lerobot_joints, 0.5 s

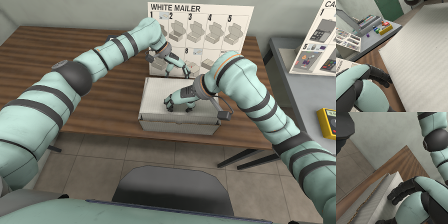R joints 45 25 -33 125 97 -111 20, 360 -3 161, 9 2 -100, 0 100 2, 40, tips 13 13 105, 18 66 106, 4 66 106. L joints 73 26 -55 57 126 -87 -22, 541 18 95, -24 0 -97, -7 100 2, 68, tips 12 1 105, 17 -80 106, 3 -80 105. Torso joints 241. Base. Head 6 54. Camera 130 7 567, 47 6 -88, 10 -100 -1
{"right_j1.pos": 44.5, "right_j2.pos": 24.8, "right_j3.pos": -33.2, "right_j4.pos": 124.8, "right_j5.pos": 97.4, "right_j6.pos": -110.5, "right_j7.pos": 20.1, "right_grip.pos": 50, "right_thumb_x.pos": 12.9, "right_thumb_y.pos": 13.3, "right_thumb_z.pos": 104.5, "right_index_x.pos": 17.8, "right_index_y.pos": 65.7, "right_index_z.pos": 105.6, "right_middle_x.pos": 3.5, "right_middle_y.pos": 66.0, "right_middle_z.pos": 105.8, "left_j1.pos": 72.5, "left_j2.pos": 26.0, "left_j3.pos": -55.1, "left_j4.pos": 56.9, "left_j5.pos": 126.2, "left_j6.pos": -86.7, "left_j7.pos": -21.5, "left_grip.pos": 84, "left_thumb_x.pos": 12.5, "left_thumb_y.pos": 0.7, "left_thumb_z.pos": 104.7, "left_index_x.pos": 17.2, "left_index_y.pos": -79.8, "left_index_z.pos": 105.6, "left_middle_x.pos": 3.4, "left_middle_y.pos": -80.2, "left_middle_z.pos": 105.5, "t1.pos": 241.1, "forward.pos": 0.0, "left.pos": 0.0, "turn_left.pos": 0.0, "pan.pos": 5.6, "tilt.pos": 54.4}

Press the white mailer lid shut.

{"right_j1.pos": 42.2, "right_j2.pos": 23.7, "right_j3.pos": -33.2, "right_j4.pos": 124.0, "right_j5.pos": 96.2, "right_j6.pos": -110.7, "right_j7.pos": 18.4, "right_grip.pos": 50, "right_thumb_x.pos": 12.7, "right_thumb_y.pos": 12.4, "right_thumb_z.pos": 104.2, "right_index_x.pos": 17.7, "right_index_y.pos": 65.6, "right_index_z.pos": 104.6, "right_middle_x.pos": 3.6, "right_middle_y.pos": 66.1, "right_middle_z.pos": 105.8, "left_j1.pos": 72.5, "left_j2.pos": 26.0, "left_j3.pos": -55.1, "left_j4.pos": 56.9, "left_j5.pos": 126.2, "left_j6.pos": -86.7, "left_j7.pos": -21.5, "left_grip.pos": 84, "left_thumb_x.pos": 13.1, "left_thumb_y.pos": 0.9, "left_thumb_z.pos": 104.8, "left_index_x.pos": 17.5, "left_index_y.pos": -79.8, "left_index_z.pos": 105.6, "left_middle_x.pos": 3.4, "left_middle_y.pos": -80.4, "left_middle_z.pos": 105.5, "t1.pos": 241.1, "forward.pos": 0.1, "left.pos": 0.1, "turn_left.pos": 0.0, "pan.pos": 5.7, "tilt.pos": 54.3}
